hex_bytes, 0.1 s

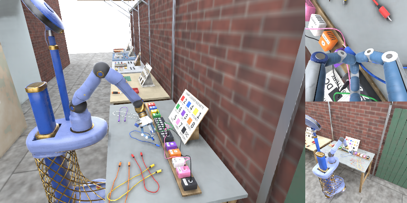R -18 685 1031, 35 84 -41, -34 52 78, 1, tips 0 -9 129, 9 2 133, -8 1 133. Base. Camera 1618, -1 38 92, 100 2 0

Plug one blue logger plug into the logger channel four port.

77681F72B773765938FFF8008107F47F38007F480E7F27F5800800800
